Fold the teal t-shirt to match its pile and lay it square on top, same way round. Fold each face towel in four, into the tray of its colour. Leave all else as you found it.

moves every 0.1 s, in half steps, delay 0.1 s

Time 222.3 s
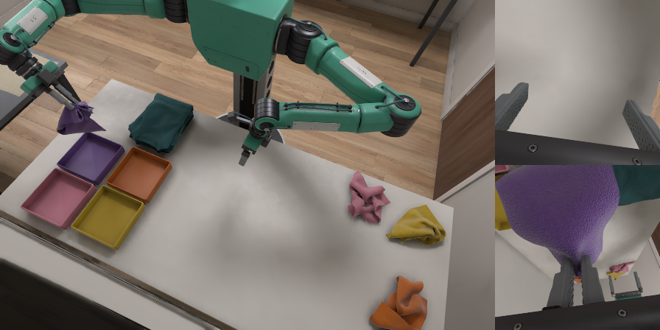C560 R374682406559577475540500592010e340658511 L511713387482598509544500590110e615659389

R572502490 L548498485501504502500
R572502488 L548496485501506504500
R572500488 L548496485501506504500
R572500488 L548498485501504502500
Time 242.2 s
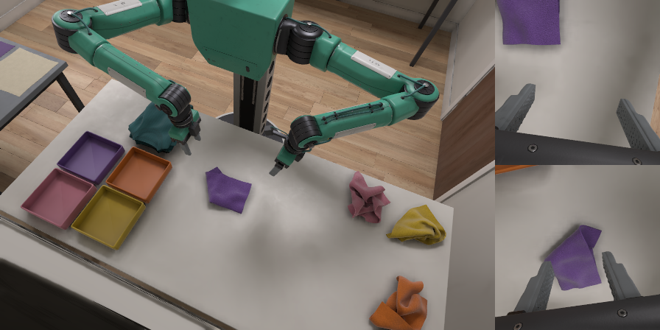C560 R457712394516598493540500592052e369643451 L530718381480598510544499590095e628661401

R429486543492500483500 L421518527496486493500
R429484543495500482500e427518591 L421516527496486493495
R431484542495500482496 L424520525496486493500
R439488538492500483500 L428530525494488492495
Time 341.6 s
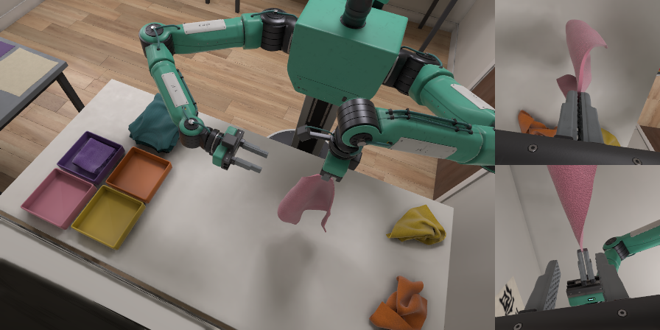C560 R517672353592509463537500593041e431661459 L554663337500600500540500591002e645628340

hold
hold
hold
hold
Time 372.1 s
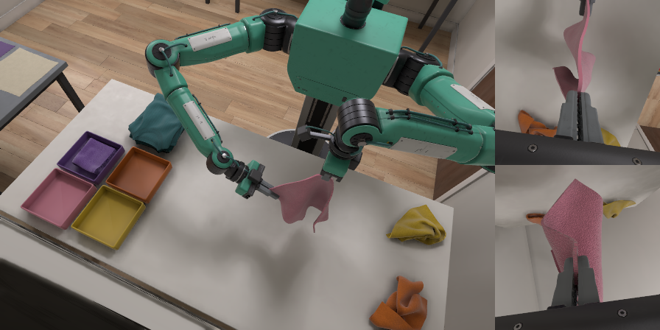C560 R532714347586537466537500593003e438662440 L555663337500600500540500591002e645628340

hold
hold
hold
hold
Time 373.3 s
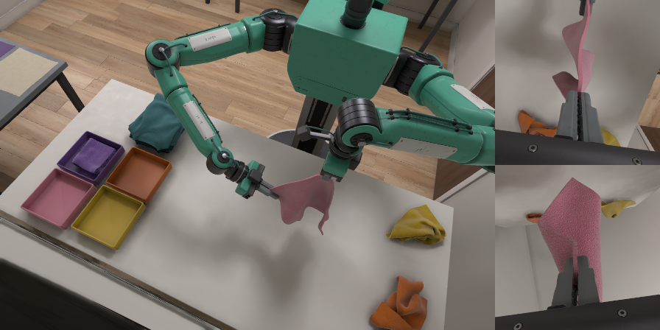C560 R532714347586537466537500593003e438662440 L555663337500600500540500591002e645628340

hold
hold
hold
hold
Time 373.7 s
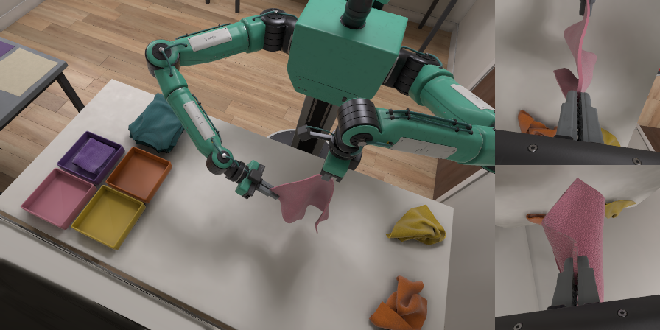C560 R532714347586537466537500593003e438662440 L555663337500600500540500591002e645628340

hold
hold
hold
hold
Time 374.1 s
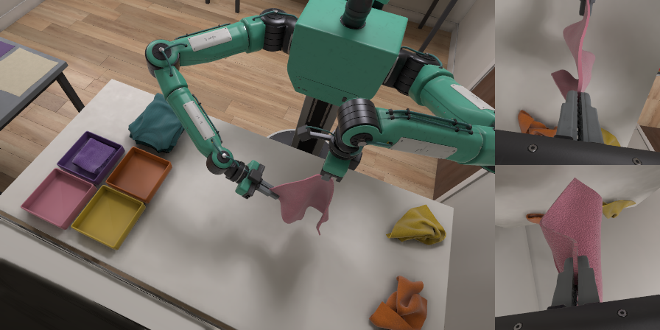C560 R532714347586537466537500593003e438662440 L555663337500600500540500591002e645628340

hold
hold
hold
hold
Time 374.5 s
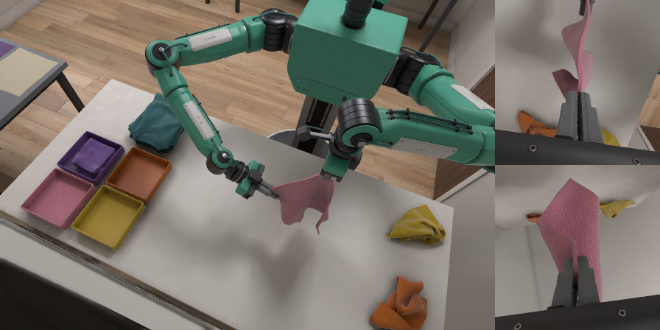C560 R532714347586537466537500593003e438662440 L555663337500600500540500591002e645628340

hold
hold
hold
hold
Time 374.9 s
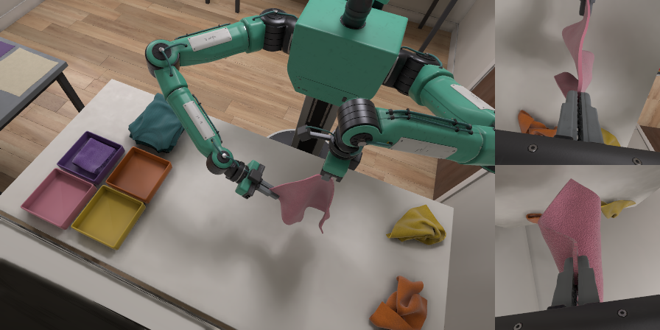C560 R532714347586537466537500593003e438662440 L555663337500600500540500591002e645628340

hold
hold
hold
hold
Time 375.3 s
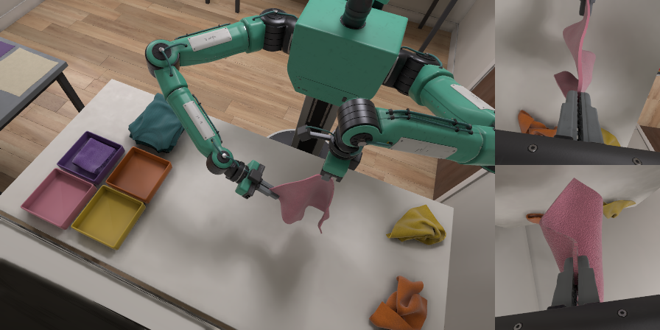C560 R532714347586537466537500593003e438662440 L555663337500600500540500591002e645628340

hold
hold
hold
hold
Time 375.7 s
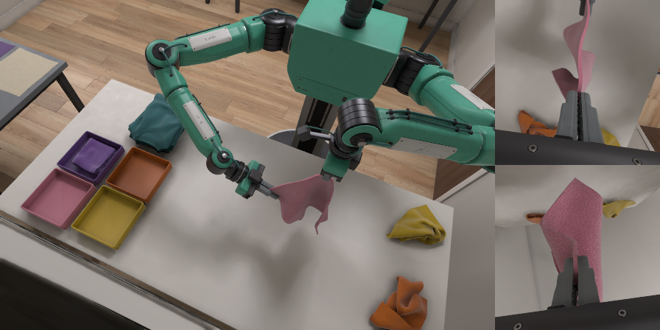C560 R532714347586537466537500593003e438662440 L555663337500600500540500591002e645628340

R500492508502500507500 L507498504501500502500
R495488515505502512500 L512496508504500507500
R494482521506502516500 L517496511505500510500
R491480524507500519500 L519496512505498512500
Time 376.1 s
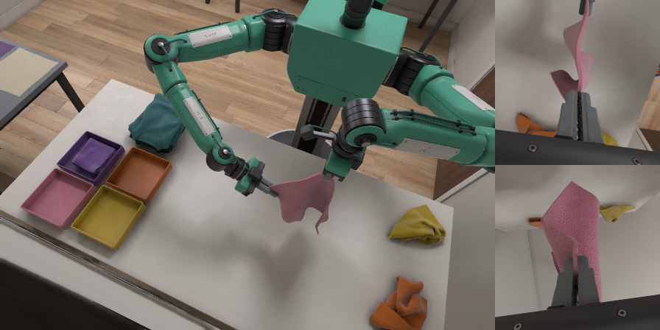C560 R531713350583544466538500593003e438654441 L556663338496600502541500591002e649630340

R490478526509500519500 L519498512505500512500
R490476526508500521500 L521498513505500512500
R490474528508500523500 L523500515507500512500
R487472530510500524500e528404504 L524502518506500514500e543516502
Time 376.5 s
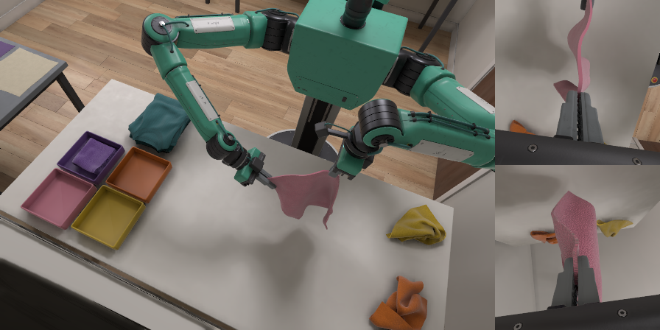C560 R529708355575558469538501593003e440637443 L560663341487599506540500591002e657633340

R486472531512502524500e534402506 L525508516506500514500
R488474534511502526500e535412508 L524510518508500517500
R488476534510500528500e533426510 L522514519508500517500
R488476532511500526500e533436510 L522516519508500517500
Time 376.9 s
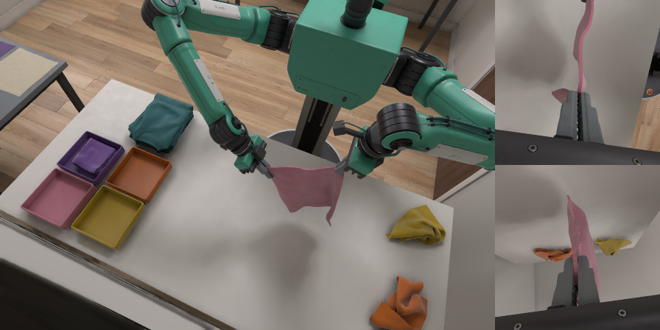C560 R526703362563573473539501592003e447619446 L565665344476596510541500591002e668638341

R488478532511500526500e533442510 L520522518508500515500
R490480533513502527500e531448507 L519524520508500515500
R490482533513502527500e530452505 L517526522508500517500
R491482531511500526500e528458504 L517528522508498517500
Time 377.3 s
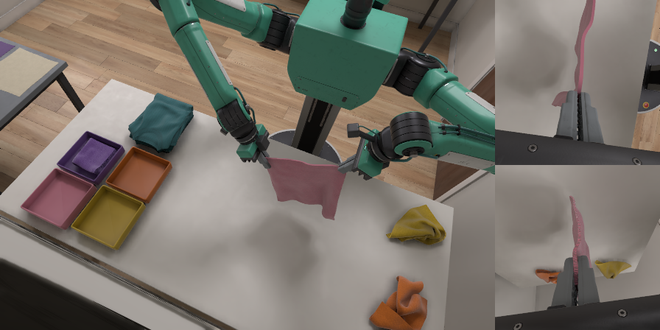C560 R523699369546587480540500592003e453607449 L569672348463592516541500591002e678645342

R493486531509500526500e527466502 L515534521506498514500
R493488529510502524500e523474501 L513534520506500514500
R494490527510502522500e520480497 L511534520506500514500
R495490525510500522500e517486492 L509532517506500514500
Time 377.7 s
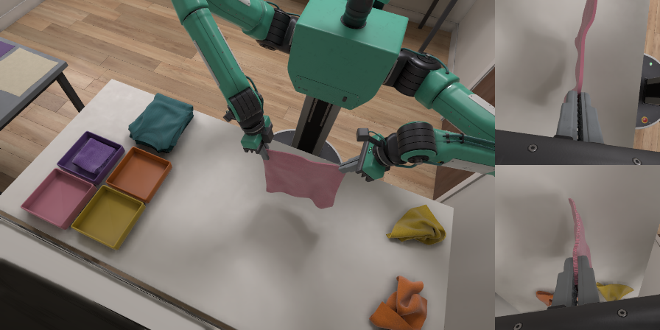C560 R521697374532594486540500592003e458600450 L572678352455587520540500592002e686652345

R498492522509500519500e517488491 L508530517505500512500
R498492520507500519500e517488491 L508528517505500510500
R499492518508500517500e517490491 L506524516503500509500
R499494516507502512500e513492491 L504520514503500509500
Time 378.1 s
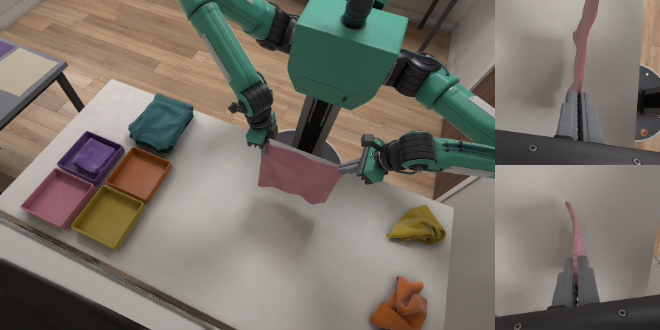C560 R521695378519598492540500592003e462597449 L573685355448582523540500591002e692658348

R499496510502502507500e506498493 L503512509
hold
R499498504500500500500
R499500504
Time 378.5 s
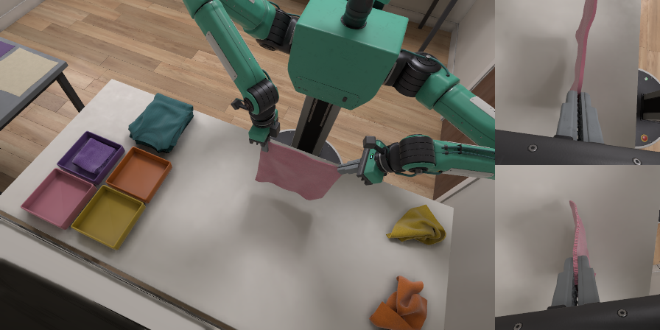C560 R521695379516599493541500591003e462596449 L573686356446581524540500592002e694659349

hold
hold
L499498502
L497498503
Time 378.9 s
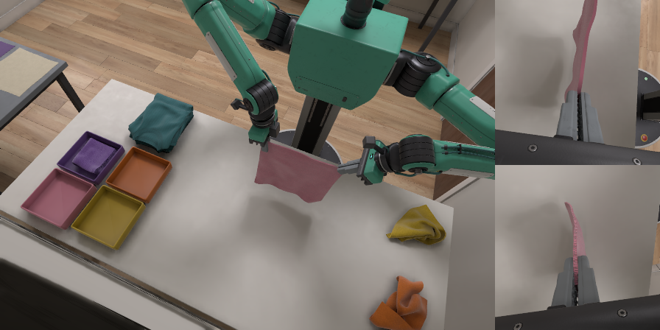C560 R521695379516599493541500591003e462597449 L573686356446581524540500592002e694659349

R499498502
hold
hold
hold
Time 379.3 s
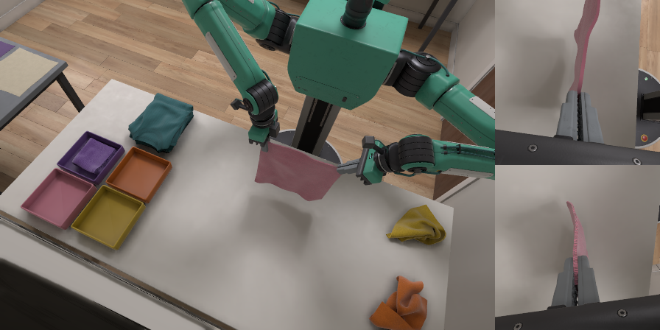C560 R521695379516599493541500591003e462597449 L573686356446581524540500592002e694659349

hold
hold
hold
hold
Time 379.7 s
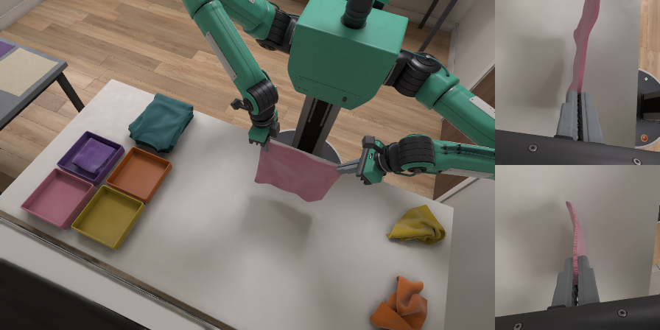C560 R521695379516599493541500591003e462597449 L573686356446581524540500592002e694659349

hold
hold
hold
hold
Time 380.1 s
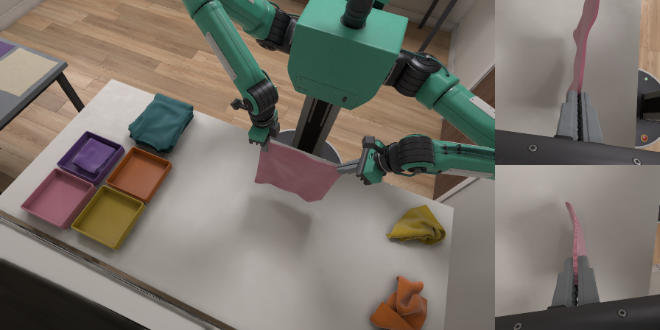C560 R521695379516599493541500591003e462597449 L573686356446581524540500592002e694659349

hold
hold
R498512499e489518486 L500510500
R496526499e479534479 L499524496
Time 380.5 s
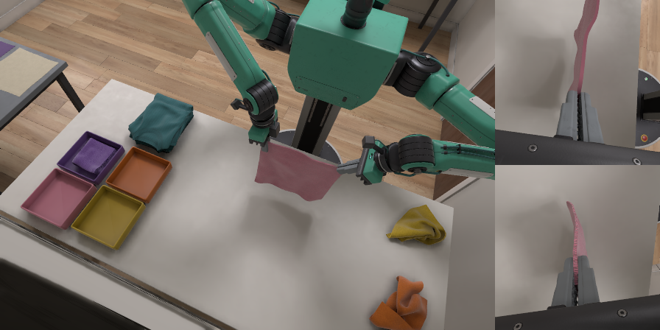C560 R521697379516599493540500591003e462598448 L573688356446581524540500591002e694659349

R495532496500500500500e471544477 L498532493
R495530496e471548479 L496530493
R494526492502500501500e471550477 L495526490
R491522487502500499500e476550476 L494520486502500499500
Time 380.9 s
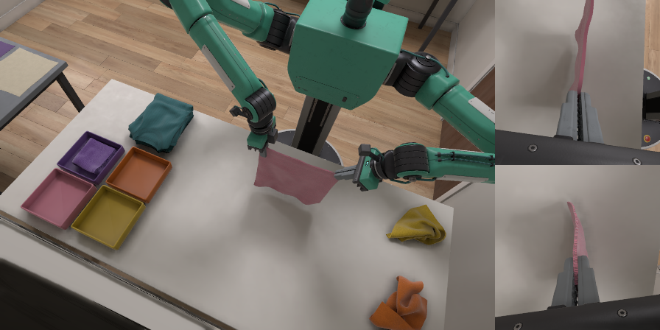C560 R520703377516599494540499592003e456607444 L572694353446581524540500591002e694662348

R491520483503500497500e483538478 L492518483505500497500
R491520483505500497500e494528477 L491520481505500497500
R491518483 L491520481
R491520483504500499500 L491520481502498499500
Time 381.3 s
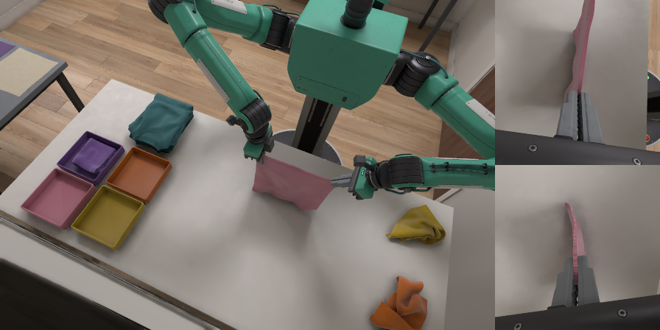C560 R518707373517598497540496592003e454613440 L571698349448581527541496591002e691664347

R488526478505500497500 L489524474505498497500
R484534468505502497500 L483532466507500496500
R482538463507502498500 L481536459507500496500
R482538461507500498500 L481538459505500497500
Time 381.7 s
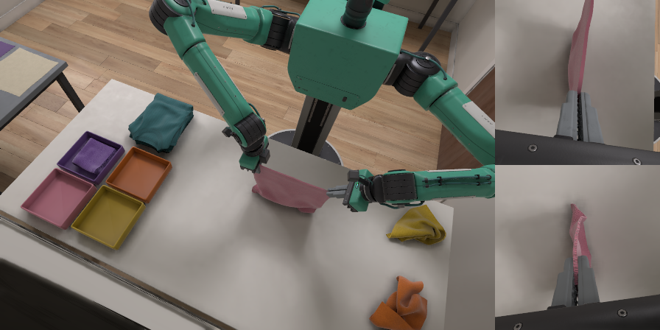C560 R515714367519598501540491591003e454619433 L567705342449581531540491591002e686668344

R484534464505500497500 L484536462505498497500
R483534466505500497500 L484536464505498497500e467512486
R483536466505500497500 L482534461505500497500e463510485
R484536464507500498500 L482534461505500497500
